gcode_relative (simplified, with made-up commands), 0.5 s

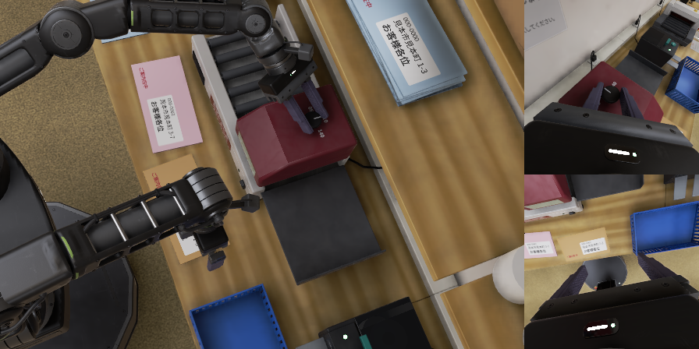R 434 -198 1067, 0 0 -100, 0 -100 0, 110. L 750 -53 1021, 30 -67 -68, -92 -39 -1, 37. Camera 297 -461 2302, 22 25 -94, 90 -41 10

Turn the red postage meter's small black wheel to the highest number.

T1 G91 G1 X0.2 Y-0.5 Z-0.1
T2 G91 G1 X0.0 Y-0.8 Z0.0 A0.0 B0.0 C-0.2 S50.3
